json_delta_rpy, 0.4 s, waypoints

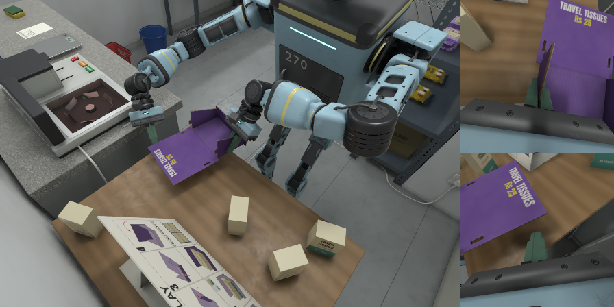R 620 -227 928, 28 68 -68, 92 -39 -1, 0. L 471 -7 974, 50 -7 -86, -15 -99 0, 2. Base. Camera 863 370 1644, -45 -42 -79, -72 70 3

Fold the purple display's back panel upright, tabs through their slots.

{"right": {"position": {"x": -3.0, "y": 28.2, "z": 19.1}, "rotation": {"roll": -0.9, "pitch": -0.4, "yaw": 0.4}}, "left": {"position": {"x": 0.1, "y": 0.3, "z": -0.4}, "rotation": {"roll": -0.1, "pitch": 0.0, "yaw": 0.0}, "grip": 0.00}, "base": {"forward": -0.1, "left": -0.5, "turn_left": 0.0}}
